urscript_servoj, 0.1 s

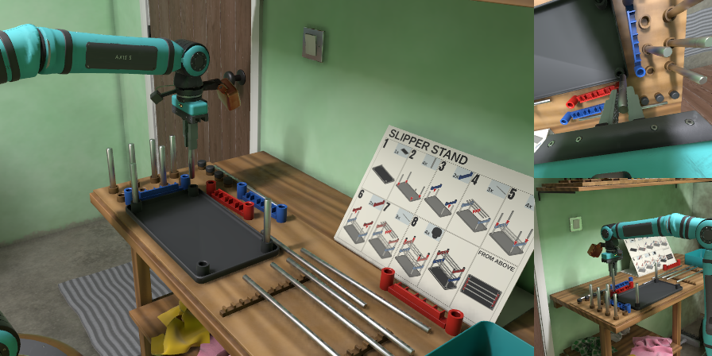R joints -29 -1 101 0 81 8, 573 282 164, -1 0 -100, -36 93 1, 15. Base. Camera 428 -1048 671, 23 88 -41, 97 -25 2
servoj([-0.5018, -0.0178, 1.7543, 0.0069, 1.4062, 0.1309])
rq_move(220)
set_base([0.000, 0.000, 0.0000])

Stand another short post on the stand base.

servoj([-0.4900, -0.0203, 1.7777, 0.0012, 1.3865, 0.1188])
rq_move(255)
set_base([0.000, 0.000, -0.0002])
